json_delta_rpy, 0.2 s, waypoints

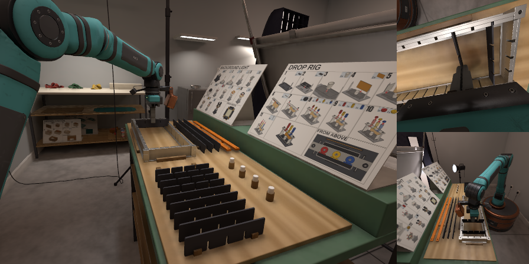R 651 574 70, 0 0 -100, 18 98 0, 2. Camera 314 -360 299, 52 81 -27, 85 -53 5

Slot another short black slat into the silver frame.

{"arm": {"position": {"x": -0.3, "y": 0.1, "z": -13.3}, "grip": 0.00}}
